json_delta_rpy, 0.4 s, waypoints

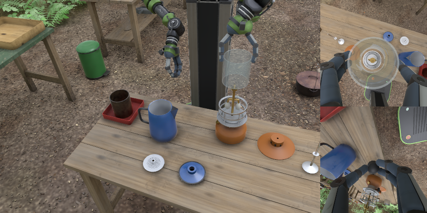R 322 -81 174, 37 21 -91, -91 29 -30, 18, tips 0 -20 144, 12 14 146, -12 15 146. L 501 243 418, 47 6 -88, 14 -99 0, 97, tips 0 57 146, 12 -56 147, -12 -57 147. Base. Camera 1415 343 1002, -67 -33 -66, -35 93 -11

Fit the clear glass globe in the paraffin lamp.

{"right": {"position": {"x": -0.1, "y": -0.1, "z": 0.2}, "grip": 0.02, "thumb": {"thumb_x": 0.0, "thumb_y": 15.6, "thumb_z": -5.3}, "index": {"index_x": 0.0, "index_y": -9.2, "index_z": -3.2}, "middle": {"middle_x": 0.0, "middle_y": -16.8, "middle_z": -7.6}}, "left": {"position": {"x": -3.4, "y": -1.3, "z": -135.5}, "grip": 0.65, "thumb": {"thumb_x": 0.0, "thumb_y": -13.4, "thumb_z": 1.0}, "index": {"index_x": 0.0, "index_y": 11.9, "index_z": 1.0}, "middle": {"middle_x": 0.0, "middle_y": 12.4, "middle_z": 1.0}}}
